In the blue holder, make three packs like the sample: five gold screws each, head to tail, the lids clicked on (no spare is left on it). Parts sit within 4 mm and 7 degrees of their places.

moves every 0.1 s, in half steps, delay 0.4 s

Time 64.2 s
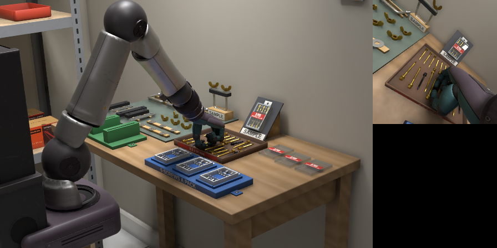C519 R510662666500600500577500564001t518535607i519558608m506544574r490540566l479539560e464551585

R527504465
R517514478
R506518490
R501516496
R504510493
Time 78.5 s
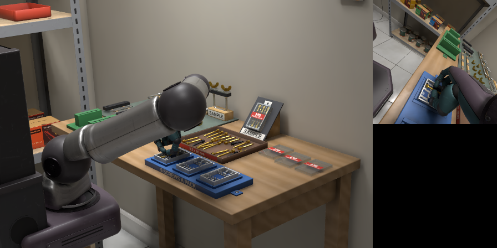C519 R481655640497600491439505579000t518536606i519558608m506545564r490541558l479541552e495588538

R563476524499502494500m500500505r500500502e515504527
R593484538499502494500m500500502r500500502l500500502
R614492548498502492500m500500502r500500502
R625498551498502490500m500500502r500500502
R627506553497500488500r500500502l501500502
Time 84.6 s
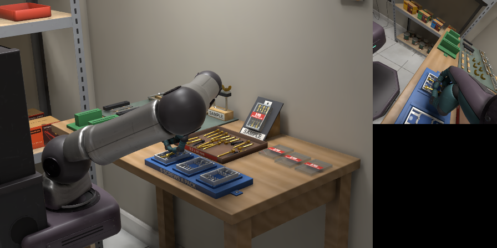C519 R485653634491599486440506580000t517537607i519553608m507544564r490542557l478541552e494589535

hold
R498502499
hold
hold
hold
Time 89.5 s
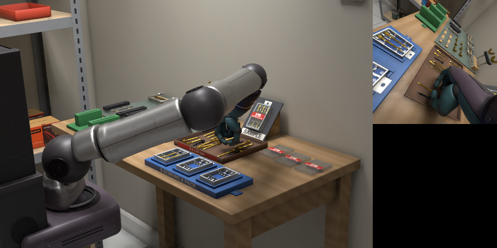C519 R526657654508599489442514580001t517535606i518559608m507543574r490540566l478539559e506597559

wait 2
R490506494500500498500
R483516490
R485522489
R490522492
R495520495
R498516499
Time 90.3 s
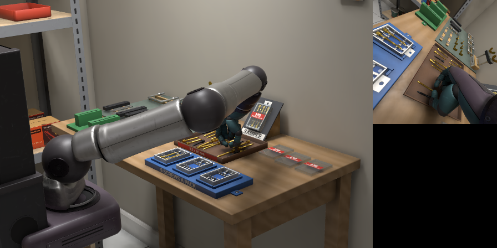C519 R526658653508599489442514580001t517535606i518559608m507543574r490540566l478539559e505598558

R500510498
hold
hold
R500502498t500504500i500495500
hold
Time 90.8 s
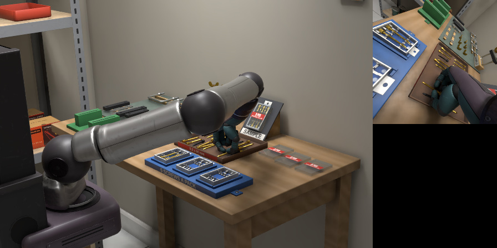C519 R524662652509599489442514580001t517535606i518559608m507543574r490540566l478539559e506599557

Rt500504500
Ri500496500
Rt500499499i500499499
Rt501501498i501497498m500500497r500500497l501500498
R500500498
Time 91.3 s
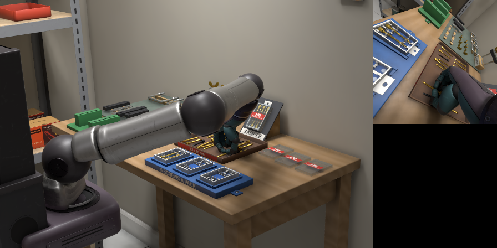C519 R524663652509599489442514580000t517538606i519554608m507543574r490540566l478539559e506599557

R498492499t500503498i500497499m500500497r500500497l501501497
R498484499i500497499m500500497r500500497
R498478500m500500497l500500498
R496472501m500500497r500500497l500500498
R487458499500500502500m500500497l500500498
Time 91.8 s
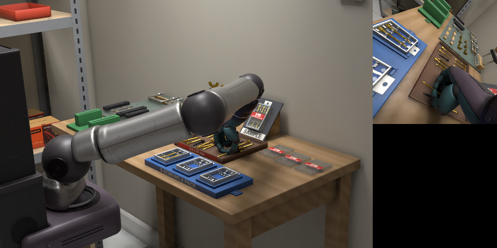C519 R524663652509599489442514580000t518537606i519553607m507543571r490540563l479540557e506599557

R472444494499500504500
R441442485500498508500m500500497r500501498l500501498e484474477
R409450478498498511500e479472464
R385468471499498513500e477476454
R372482468499498515500m500501499r500501499e477476452
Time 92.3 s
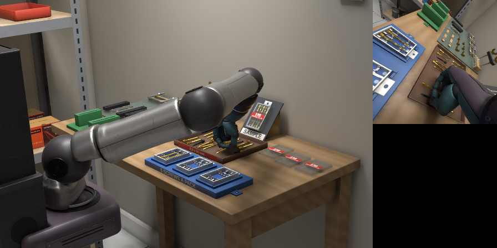C519 R523656652508599489442514580000t518537606i519553607m507544567r490540560l478540554e504595556

R367494467499498515500e477482454
R372500468499496515500e480486457
R393510473499498513500e487496468
R421516479498498511500
R452516487
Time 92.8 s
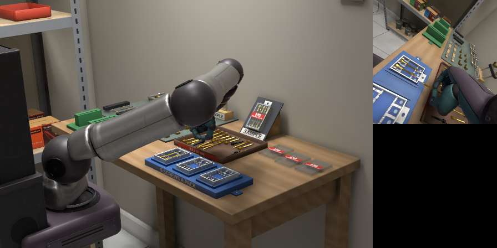C519 R501649647500599488440509579000t518537606i519553607m507544564r490542558l478541552e500590548

hold
hold
hold
hold
hold
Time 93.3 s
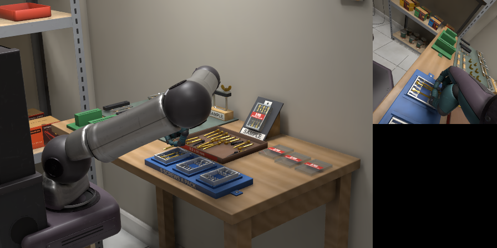C519 R485652643494599487438506578000t518537606i519553607m507545564r490542558l478541552e498589543

hold
R492504508502498500500
R487510513502496501500
R485514514
R492516508
R494512501
R498510499
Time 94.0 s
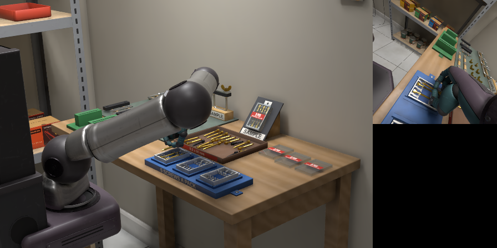C519 R484653644494599488437505578000t518537606i519553607m507545564r490542558l478541552e498590544

hold
hold
hold
hold
Rt500502499i500498499
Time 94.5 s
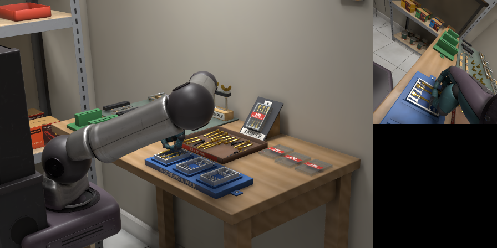C519 R483655645493599488437505577000t518537606i519553607m507545564r490542558l478541552e499591545

Rt499500500i500499500
Rt500498500i500502500
Rt500497500i500503500
hold
Rt500500501i499504500m500499504r500499503l500500502
Rm500499507r500499504l500500503
Rm499499507l500499503
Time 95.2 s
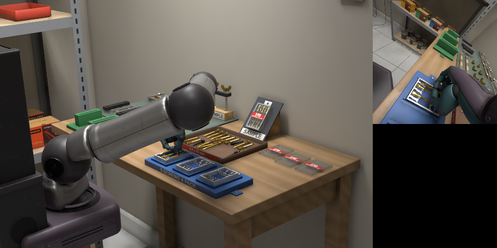C519 R483655645493599488437505577000t517536606i519554608m507545564r490542558l478541552e499591545

R498496500m499500502l500500503
R498490500m500500502r500500502l501498503
R498482500m500500502l501498503
R498476499r500500502l501499503
R513474501500510498500m500500502r500500502
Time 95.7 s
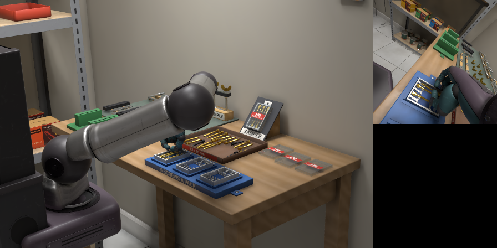C519 R483655645493599488437505577000t517536607i518559608m506543571r490541561l478540555e499591545

R536474506501526498500m500501502r500500502
R569478515503552497500
R602486524505576495500r500499501
R624492529507596494500e460444489
R635496533506606492500e454430506
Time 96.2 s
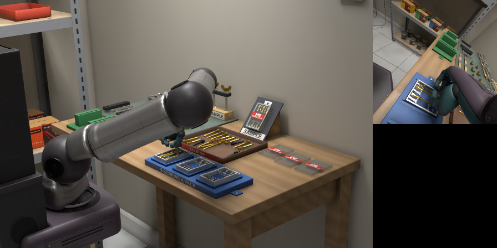C519 R484652645493599488439505579000t517536607i518559608m506543573r490541564l479539559e498588544

R639498532506610490500e446414533
R639498534504612489500e440400567
R639502534501612487500
R635508534501612487500
R618518530501602487500
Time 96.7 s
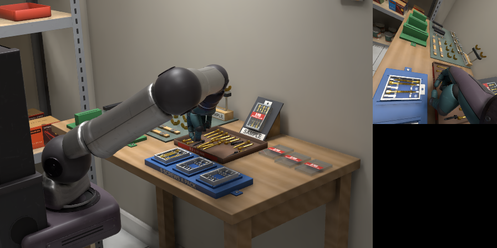C519 R506650651492600496492504600001t517536607i518559608m506544574r490540566l479539560e490577544

R587530521501586487500
R552528513502560489500
R526518504500534492500
R511506502501516496500
hold
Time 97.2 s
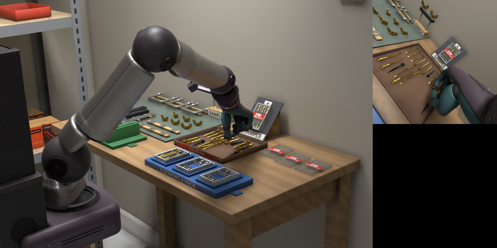C519 R532653657496600500562503578001t517536607i518559608m506544574r490540566l479539560e478559569

hold
hold
hold
hold
R490484500
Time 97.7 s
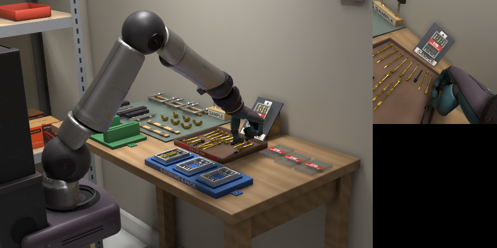C519 R538656659500600501577500563001t517536607i518559608m506544574r490540566l479539560e474557578

R479468505
R450458516
R424462526
R399476534e440468518
R387490536e438472525
R387506536498500500500e444478531
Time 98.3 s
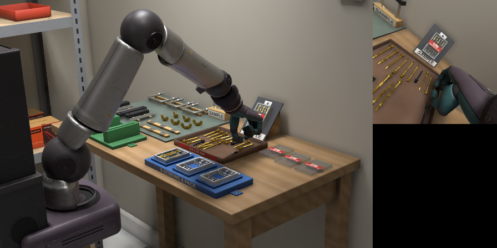C519 R536653659500600501577499563001t517536607i518559608m506544574r490540566l479539560e471555578

R395520534e451484536
R420532527e470492538
R448538516e485500534
R473532506e497502523
hold
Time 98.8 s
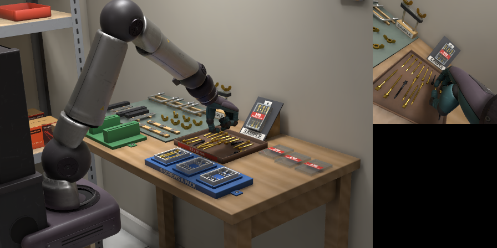C519 R516651666500600500577500563001t517536607i518559608m506544574r490540566l479539560e459549583

hold
hold
hold
hold
hold
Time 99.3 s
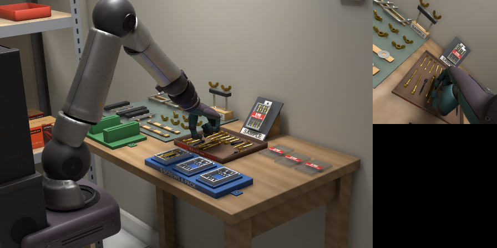C519 R507656670500600500577500563001t517536607i518559608m506544574r490540566l479539560e457549588

R508482498
R519466496
R550456495
R578460492
R604474490
R617486490
R617504490
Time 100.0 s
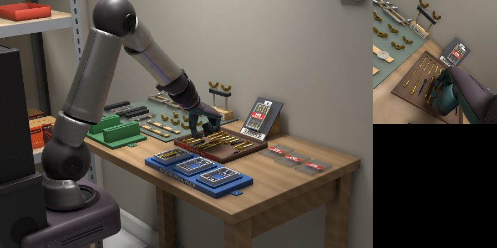C519 R509654669500600500577500563001t517536607i518559608m506544574r490540566l479539560e458549585

R608518489
R582532491501500498500
R554538494
R526530496
hold
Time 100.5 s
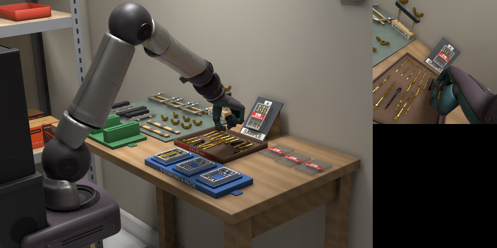C519 R530650668500600499577501563001t517536607i518559608m506544574r490540566l479539560e471555583

hold
hold
hold
hold
hold
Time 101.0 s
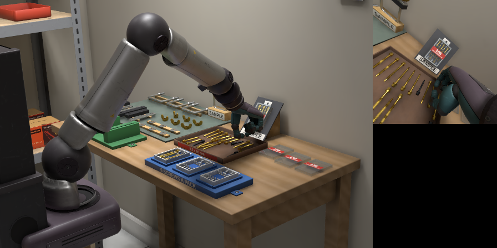C519 R539656667501600500577500564001t517536607i518559608m506544574r490540566l479539560e476559584

R492482500
R480466501e488488484
R449458501e468474485
R420462502e448464489
R395474506e431458502
R384488506500500502500e426460507
R384506506
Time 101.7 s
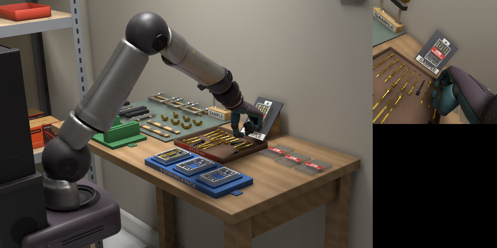C519 R537653667501600500577499563001t517536607i518559608m506544574r490540566l479539560e474557582

R392520504
R417534503
R445538502
R473530500
hold
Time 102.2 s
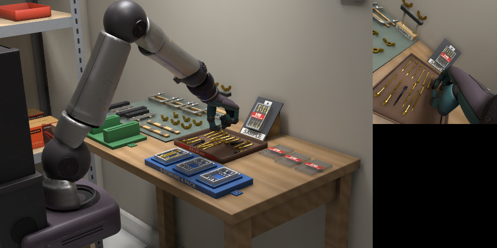C519 R516650669500600501577499563001t517536607i518559608m506544574r490540566l479539560e460549584

R495506497
hold
hold
hold
hold
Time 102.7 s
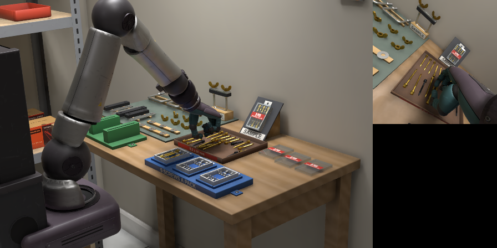C519 R508656669500600500577500563001t517536607i518559608m506544574r490540566l479539560e457549588

R500510498
R500522498
R500530498498500500500
R500528500
R501522498
R500516498
hold
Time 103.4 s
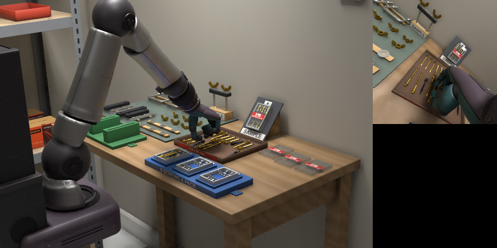C519 R507658669500600500577500563001t517536607i518559608m506544574r490540566l479539560e458549589

Rt500499500
hold
hold
R504498493
R509498488
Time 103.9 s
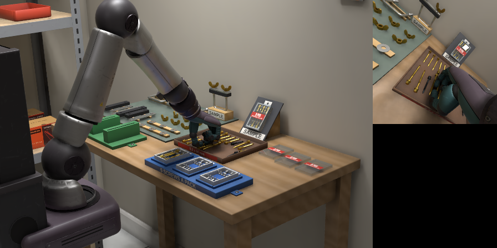C519 R507662669500600499577501563000t517536607i518559608m506544574r490540566l479539560e458550592

R514498482
R514498480
R514500480
R514500480
hold
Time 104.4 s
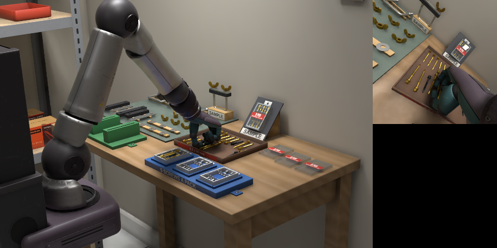C519 R508662668500600499577501563002t517535607i518559608m506544574r490540566l479539560e459550591

R506498490
R501494496
R498488500
R496480501
R498476500500502500500
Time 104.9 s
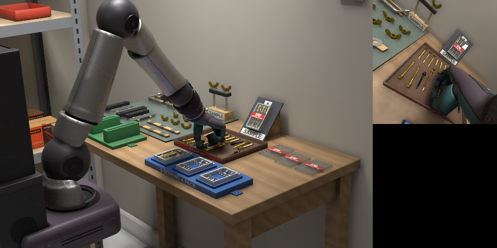C519 R511662665500600499577501563002t517535607i518559608m506544574r490540566l479539560e459550589

R498478500500516500500
R499482502499536502500e485498516
R497486507497564505500e486502536
R496490511496586509500
R495492515496602511500
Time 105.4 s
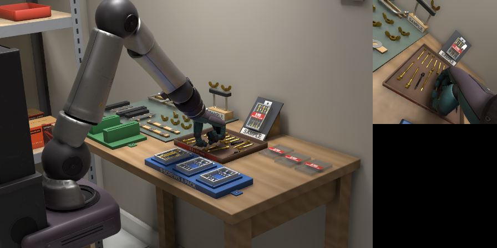C519 R511660665500600499578501563002t517535607i518559608m506544574r490540566l479539560e458549588

R492494518498608511500
R490496519498610511500
R490498517501610512500
R491498514503610512500
R491500512505608511500e524542558
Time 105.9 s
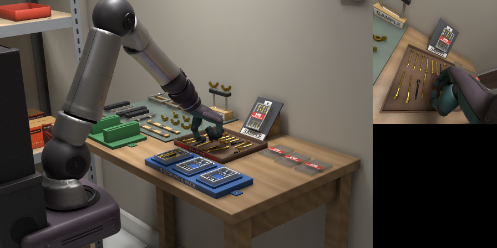C519 R510657667494600499598506517002t517535607i518559608m506544574r490540566l479539560e457551598

R492500510504592509500
R494500508504572507500
R497498503503546503500
hold
hold
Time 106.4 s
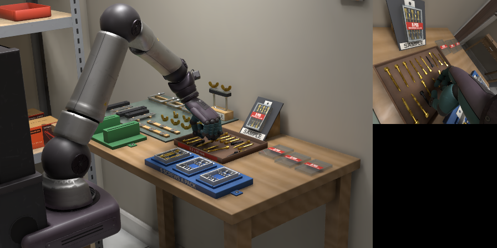C519 R508657671488599509582514444002t517535607i518559608m506544574r490540566l479539560e460559610

hold
hold
hold
hold
hold
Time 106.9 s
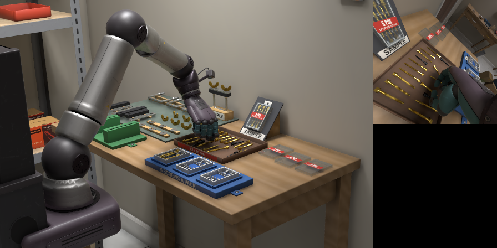C519 R508657672489599513564517425002t517535607i518559608m506544574r490540566l479539560e461561613

hold
hold
hold
R518498479498502500500
R534498461498506499500
R548498448497508497500
R546498448497508497500
R534498461
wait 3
